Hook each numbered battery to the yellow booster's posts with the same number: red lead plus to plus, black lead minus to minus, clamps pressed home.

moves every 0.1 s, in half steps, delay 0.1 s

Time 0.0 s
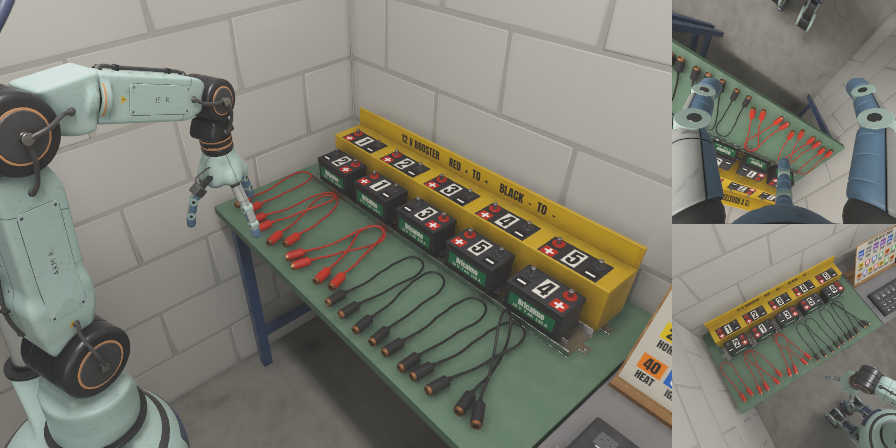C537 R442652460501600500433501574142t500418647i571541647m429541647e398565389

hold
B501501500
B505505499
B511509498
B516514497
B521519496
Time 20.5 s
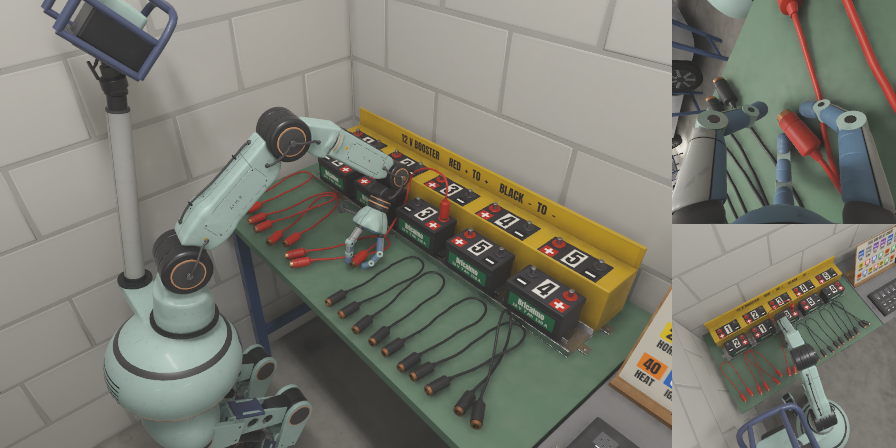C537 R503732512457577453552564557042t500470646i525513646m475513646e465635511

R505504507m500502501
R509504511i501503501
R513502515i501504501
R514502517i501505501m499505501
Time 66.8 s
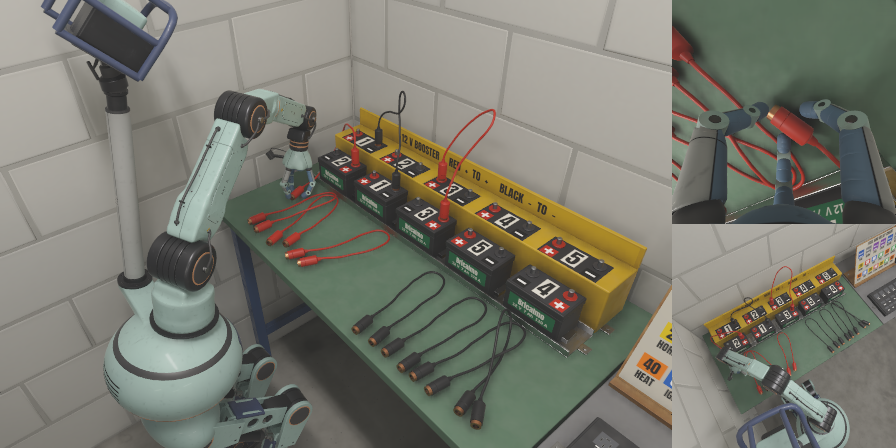C537 R457733598484597480561525575040t500472646i525514646m476514646e437635539

Rt500504500i497499500m504498500
Rt500505500i497499500m504498500
Ri497499500m504498500
Rt500505500i497498500m504497500
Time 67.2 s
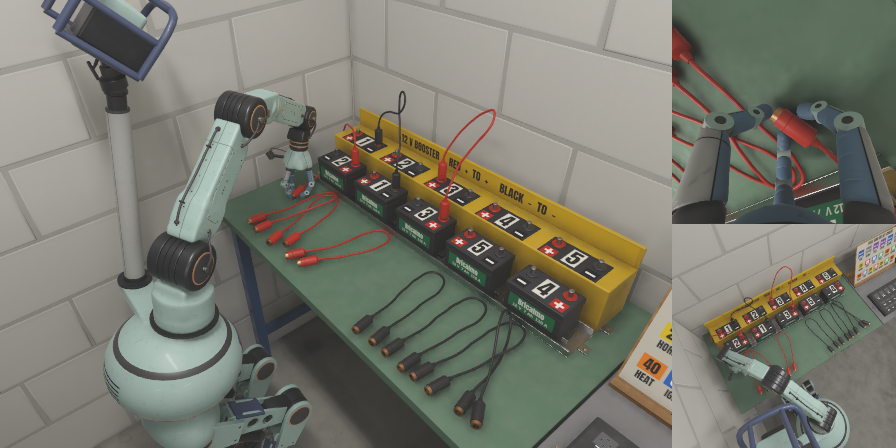C537 R457733598484597480561525575031t500478646i522512646m480512646e437635539

Rt500505500i497498500m504497500
Rt500499500i499500500m500499500
Rt500504498i495497498m506497497
Rt500509495i489493494m512493493
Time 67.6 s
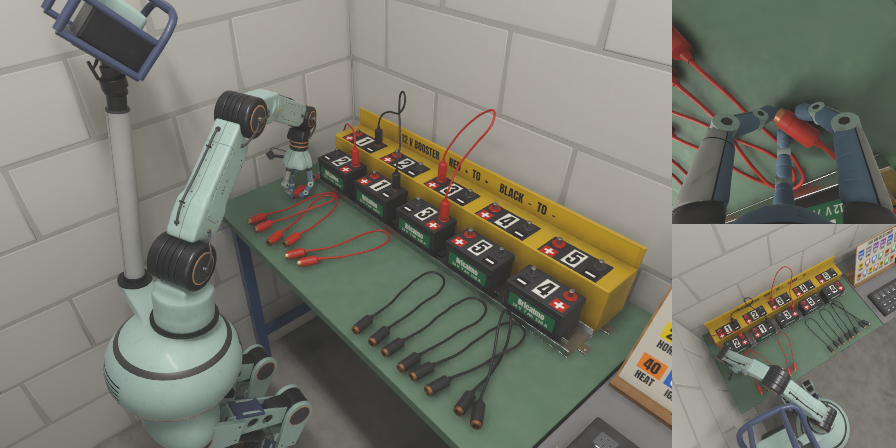C537 R457733598484597480561525575027t500480647i520512646m482510647e437635539

Rt500513494i484491492m517491491
hold
hold
R498484500m515493493
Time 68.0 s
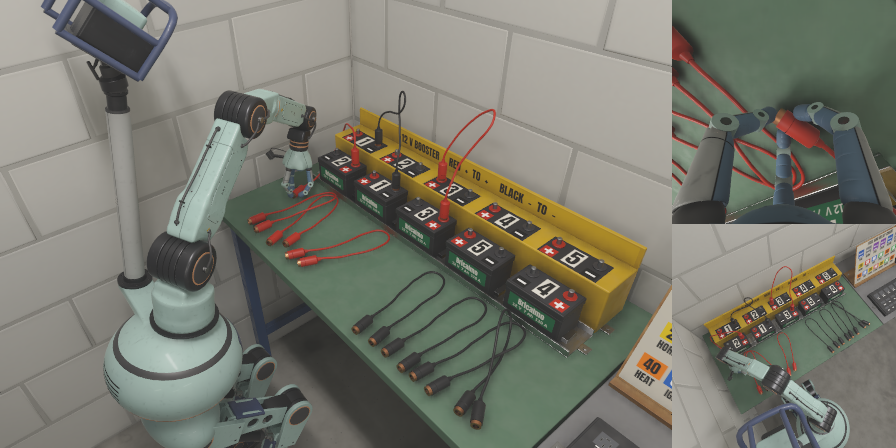C537 R457733598484597480561525575022t500483645i519510645m484509645e437635539

R494466497500502500500
R477456484500508500500
R461456470498514500500
R451472461498518500500
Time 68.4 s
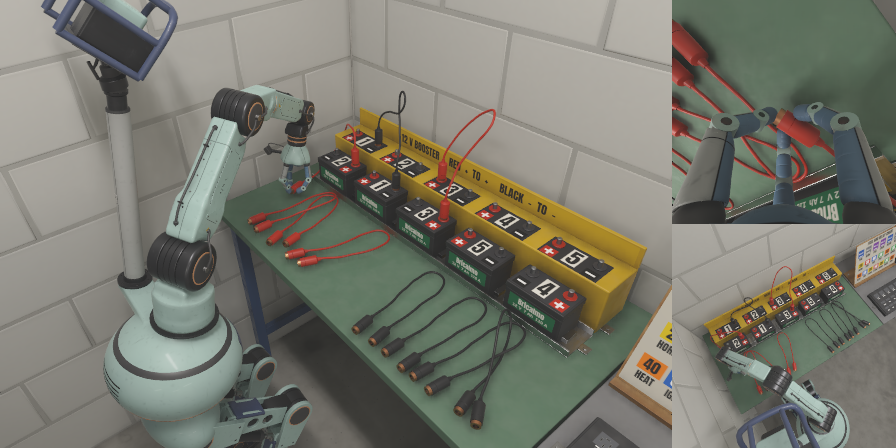C537 R454726596484597481564525573022t500483645i519510645m484509646e434628533

R450494461500520500500
R464520472500514502500
R481538486500508502500
R494544495
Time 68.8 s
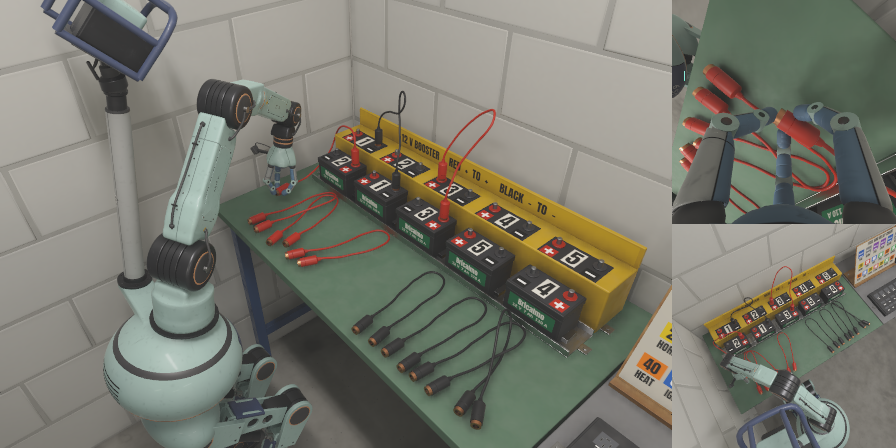C537 R444728589481597483572526564022t500483645i519510645m484509646e432623529

R498538498t500507497i488495495m512495495
R500522498t500502499i496498498m504498498
Rt500499500i501500500m499500500
Rt500497500i503501500m497501500
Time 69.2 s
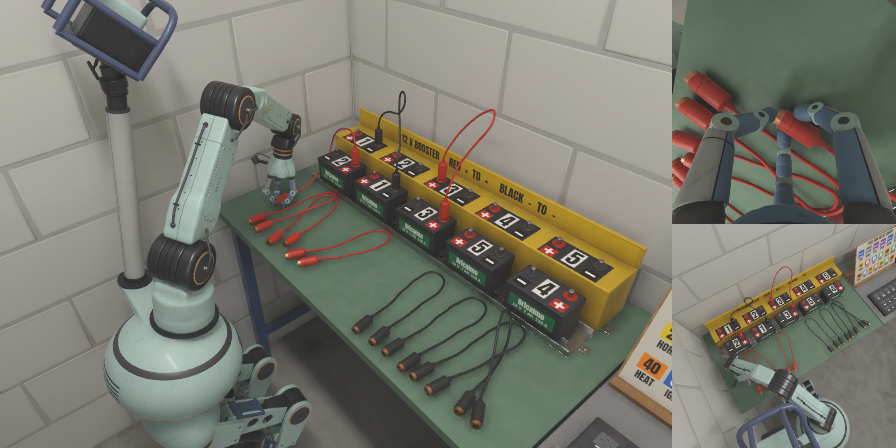C537 R444733589481597483572526564024t500482645i520511646m483510646e432625531

Rt500495500i504502500m496502500
Rt500487500i510506500m490506500
Rt500489501i507505501
Ri503503501
